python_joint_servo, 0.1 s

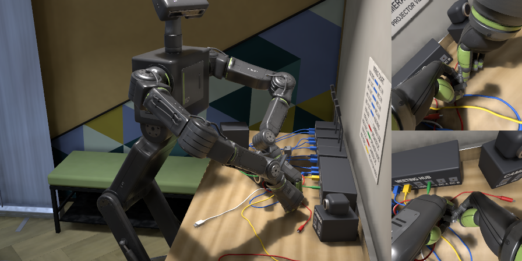R joints 76 31 -113 89 -110 25 -90, 485 -21 19, -31 63 -71, 91 -2 -40, 0, tips 8 50 121, 19 41 122, 6 44 71, -10 41 64, -21 40 57. L joints 76 17 -115 99 -153 65 -71, 477 0 16, 4 -10 -99, -100 1 -4, 17, tips 15 -27 125, 24 -61 126, 7 -57 126, -10 -40 66, -21 -39 59. Torso joints 461. Base. Camera 846 -1393 794, -44 83 -35, 89 46 0
right.servo_j([1.328, 0.547, -1.972, 1.545, -1.920, 0.432, -1.574])
right.gripper.move(0.000)
right.move_thumb(0.008, 0.050, 0.121)
right.move_index(0.019, 0.041, 0.122)
right.move_middle(0.006, 0.044, 0.071)
right.move_ring(-0.010, 0.041, 0.064)
right.move_little(-0.021, 0.040, 0.057)
left.servo_j([1.331, 0.304, -2.004, 1.723, -2.678, 1.130, -1.231])
left.gripper.move(0.017)
left.move_thumb(0.015, -0.027, 0.125)
left.move_index(0.024, -0.061, 0.126)
left.move_middle(0.007, -0.057, 0.126)
left.move_ring(-0.010, -0.040, 0.066)
left.move_little(-0.021, -0.039, 0.059)
torso.move(0.461)
base.move(0.000, 0.000, 0.000)

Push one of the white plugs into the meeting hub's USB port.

right.move_thumb(0.019, 0.077, 0.106)
right.move_index(0.023, 0.017, 0.106)
right.move_middle(0.006, 0.044, 0.068)
right.move_ring(-0.010, 0.041, 0.061)
right.move_little(-0.021, 0.040, 0.055)
left.servo_j([1.327, 0.305, -2.006, 1.722, -2.679, 1.129, -1.229])
left.gripper.move(0.000)
left.move_thumb(0.019, -0.064, 0.109)
left.move_index(0.020, -0.040, 0.118)
left.move_middle(0.005, -0.041, 0.117)
left.move_ring(-0.010, -0.041, 0.064)
left.move_little(-0.021, -0.040, 0.057)
